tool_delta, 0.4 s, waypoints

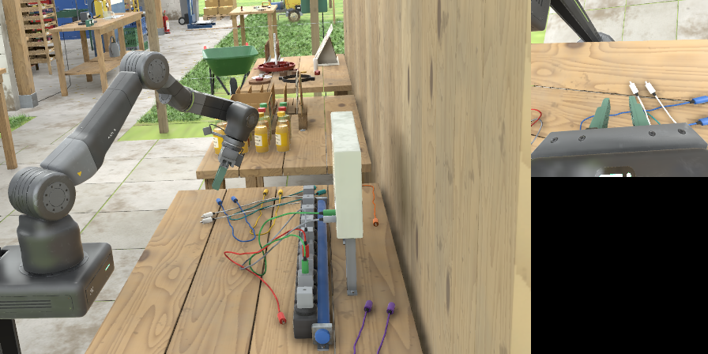R -194 664 2002, -43 88 -20, -11 16 98, 33. Base. Camera 794, -2 31 95, 100 7 0

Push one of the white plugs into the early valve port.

R503536528506512455500 B500500500
